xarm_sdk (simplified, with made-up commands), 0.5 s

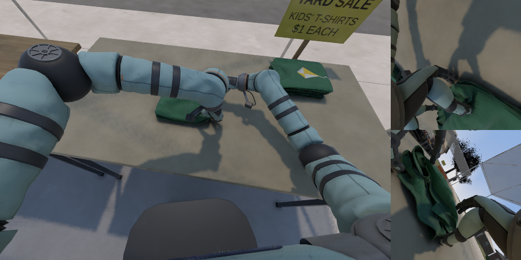R 613 -133 32, 39 42 -82, 17 84 51, 67, tips 12 0 105, 18 80 106, 3 79 105. L 482 -84 34, 50 37 -78, 23 82 53, 65, tips 13 -1 104, 17 -79 105, 3 -79 105. Base. Head -6 49. Camera 176 -9 478, 49 -6 -87, -10 -100 2
right.set_servo_cartesian([612.5, -132.6, 32.5, 148.3, 14.8, 159.5])
right.set_gripper_position(710)
right.move_thumb(11.8, -0.2, 104.5)
right.move_index(18.0, 80.1, 105.7)
right.move_middle(3.3, 79.3, 105.1)
left.set_servo_cartesian([482.4, -84.0, 34.4, 145.8, 19.0, 151.7])
left.set_gripper_position(685)
left.move_thumb(12.6, -1.1, 104.4)
left.move_index(17.4, -78.7, 105.5)
left.move_middle(3.4, -78.6, 105.1)
base.move(0.0, 0.0, 0.0)
head.move(-5.6, 48.6)

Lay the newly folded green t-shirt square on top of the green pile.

right.set_servo_cartesian([614.3, -127.8, 27.7, 148.2, 14.7, 159.6])
right.set_gripper_position(547)
right.move_thumb(12.8, 8.5, 104.5)
right.move_index(17.9, 74.2, 105.7)
right.move_middle(3.3, 69.7, 105.4)
left.set_servo_cartesian([483.5, -79.1, 30.7, 145.8, 19.0, 151.7])
left.set_gripper_position(501)
left.move_thumb(12.6, -11.2, 104.4)
left.move_index(17.3, -71.0, 105.4)
left.move_middle(3.4, -69.1, 105.1)
base.move(-0.1, -0.2, 0.0)
head.move(-5.7, 48.6)
